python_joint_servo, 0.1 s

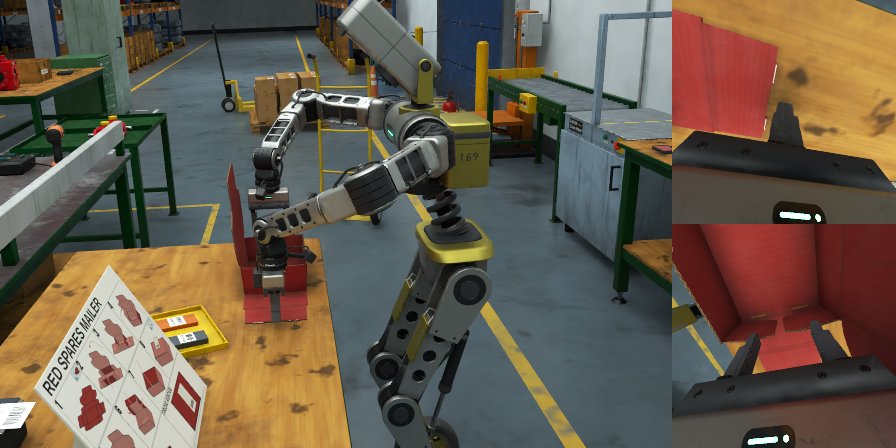R joints 97 33 -114 102 -89 69 -24, 432 -130 888, 1 0 -100, 100 1 1, 70. L joints 86 57 -112 101 83 -65 46, 423 289 827, 0 -1 -100, -1 100 -1, 0. Torso joints 421. Base. Camera 391 1756 1514, -7 -95 -31, -100 9 -3
right.servo_j([1.690, 0.584, -1.990, 1.780, -1.550, 1.200, -0.411])
right.gripper.move(0.070)
left.servo_j([1.508, 0.997, -1.961, 1.756, 1.449, -1.138, 0.797])
left.gripper.move(0.000)
torso.move(0.421)
base.move(0.000, 0.000, 0.000)

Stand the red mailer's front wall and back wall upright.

right.servo_j([1.665, 0.578, -2.004, 1.766, -1.561, 1.182, -0.413])
right.gripper.move(0.072)
left.servo_j([1.509, 0.992, -1.959, 1.751, 1.453, -1.141, 0.798])
torso.move(0.420)
